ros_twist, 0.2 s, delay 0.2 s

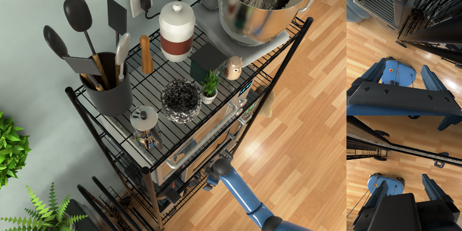R 555 -224 896, 10 7 -99, 39 -92 -3, 94. L 435 224 895, 14 -7 -99, 33 -94 11, 94. Camera 430 160 2349, 31 -31 -90, -70 -72 1

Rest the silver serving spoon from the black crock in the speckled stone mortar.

right_twist: {linear: {x: 0.000, y: -0.002, z: 0.058}, angular: {x: 0.00, y: 0.00, z: 0.00}}
right_gripper: {position: 0.094}
left_twist: {linear: {x: 0.000, y: 0.000, z: 0.000}, angular: {x: 0.00, y: 0.00, z: 0.00}}
left_gripper: {position: 0.094}
